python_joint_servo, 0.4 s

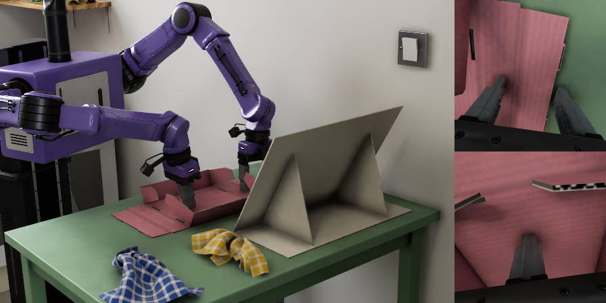R joints 99 25 71 100 -64 -73 22, 474 -4 17, 7 19 -98, -95 32 0, 0. L joints 132 6 9 90 3 -51 1, 543 210 16, -2 -5 -100, 38 92 -6, 70. Torso joints 662. Base. Camera 1570 -1429 685, -54 79 -28, 83 56 -3
right.servo_j([1.732, 0.435, 1.235, 1.753, -1.122, -1.273, 0.386])
right.gripper.move(0.000)
left.servo_j([2.296, 0.102, 0.157, 1.573, 0.045, -0.887, 0.013])
left.gripper.move(0.070)
torso.move(0.662)
base.move(0.000, 0.000, 0.000)

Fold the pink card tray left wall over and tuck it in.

right.servo_j([1.705, 0.428, 1.228, 1.732, -1.146, -1.250, 0.369])
left.servo_j([2.279, 0.089, 0.158, 1.557, 0.047, -0.889, 0.020])
torso.move(0.661)
